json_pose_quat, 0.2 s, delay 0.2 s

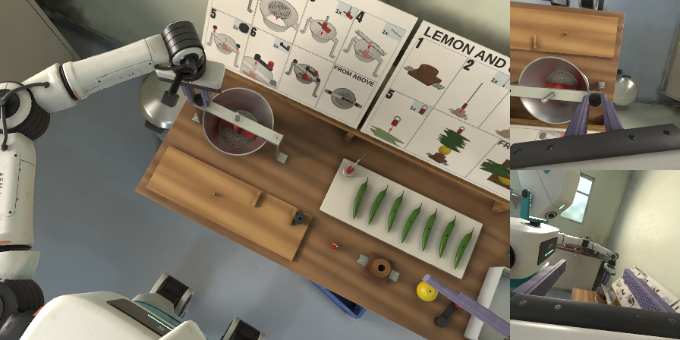R 330 -268 1265, 9 99 -7, 98 -8 16, 128. L 559 248 922, 0 0 -100, -31 95 0, 25. Base. Camera 283 -59 1915, 19 11 -97, 51 -86 0
{"right": {"position": [0.330, -0.268, 1.265], "rotation": [0.418, -0.500, -0.534, -0.539], "gripper": 0.128}, "left": {"position": [0.559, 0.248, 0.922], "rotation": [0.000, -0.155, 0.988, -0.001], "gripper": 0.025}, "base": [0.000, 0.000, 0.000]}

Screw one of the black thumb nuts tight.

{"left": {"position": [0.560, 0.247, 0.923], "rotation": [0.000, 0.162, 0.987, -0.001], "gripper": 0.000}}
